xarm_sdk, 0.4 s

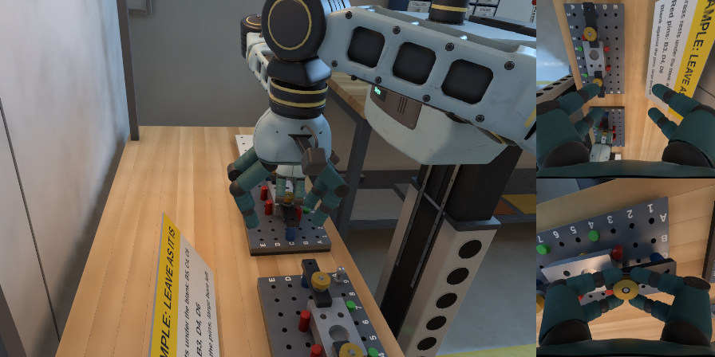R 313 21 74, 0 0 -100, 23 97 0, 7, tips 19 -11 109, 19 13 109, -19 11 109, -19 -10 110. L 403 300 251, 0 0 -100, 100 -1 0, 64, tips 19 40 124, 19 -39 124, -19 -40 124, -19 40 124. Base. Camera 513 667 516, -20 -84 -50, -98 18 9
right.set_servo_cartesian([312.5, 21.2, 73.7, 179.9, 0.1, 166.8])
right.set_gripper_position(55)
right.move_thumb(18.6, -10.6, 109.4)
right.move_index(18.6, 12.8, 109.2)
right.move_middle(-18.6, 11.1, 109.2)
right.move_ring(-18.6, -9.7, 109.6)
left.set_servo_cartesian([402.6, 300.3, 251.1, -180.0, 0.0, 89.4])
left.set_gripper_position(484)
left.move_thumb(18.7, 40.3, 123.9)
left.move_index(18.6, -39.5, 124.1)
left.move_middle(-18.6, -39.5, 123.7)
left.move_ring(-18.6, 39.9, 124.0)
base.move(0.0, 0.0, 0.0)

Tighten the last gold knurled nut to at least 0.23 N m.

right.set_servo_cartesian([312.1, 21.3, 73.5, 180.1, 0.1, 118.3])
right.set_gripper_position(0)
right.move_thumb(18.6, -7.6, 106.4)
right.move_index(18.6, 6.5, 106.2)
right.move_middle(-18.6, 5.1, 105.2)
right.move_ring(-18.6, -5.7, 105.6)
left.set_servo_cartesian([402.7, 300.8, 250.9, -180.0, 0.0, 89.4])
left.set_gripper_position(485)
left.move_thumb(18.7, 40.5, 123.9)
left.move_middle(-18.6, -39.3, 123.5)
left.move_ring(-18.6, 40.2, 124.1)
base.move(0.1, -0.1, 0.0)
